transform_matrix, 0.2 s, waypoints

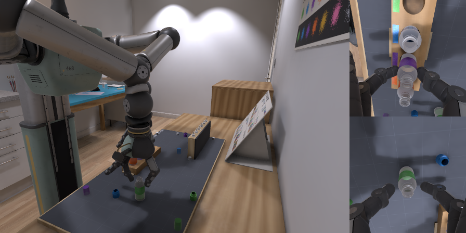R 526 -196 85, -4 1 -100, -100 1 4, 38, tips 0 -29 145, 23 99 133, 0 27 146, -23 99 133. L 418 -17 87, -4 -3 -100, 100 0 -4, 24, tips 0 22 144, 23 -86 142, 0 -20 146, -23 -86 142. Base. Camera 815 -634 440, -36 89 -29, 92 38 2
right matrix: -0.011 -0.999 -0.038 0.526 -1.000 0.010 0.011 -0.196 -0.011 0.039 -0.999 0.085; gripper: 0.038; thumb: 0.000 -0.029 0.145; index: 0.023 0.099 0.133; middle: 0.000 0.027 0.146; ring: -0.023 0.099 0.133
left matrix: -0.005 0.999 -0.035 0.418 1.000 0.004 -0.031 -0.017 -0.031 -0.035 -0.999 0.087; gripper: 0.024; thumb: 0.000 0.022 0.144; index: 0.023 -0.086 0.142; middle: 0.000 -0.020 0.146; ring: -0.023 -0.086 0.142
base: 0.000 0.000 0.000

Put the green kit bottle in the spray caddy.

right matrix: -0.011 -0.999 -0.037 0.526 -1.000 0.011 0.013 -0.197 -0.012 0.037 -0.999 0.075; gripper: 0.039; index: 0.023 0.104 0.128; ring: -0.023 0.104 0.128
left matrix: -0.005 0.999 -0.034 0.417 1.000 0.004 -0.029 -0.016 -0.029 -0.034 -0.999 0.078; gripper: 0.009; thumb: 0.000 0.013 0.141; index: 0.023 -0.089 0.140; middle: 0.000 -0.005 0.141; ring: -0.023 -0.089 0.140
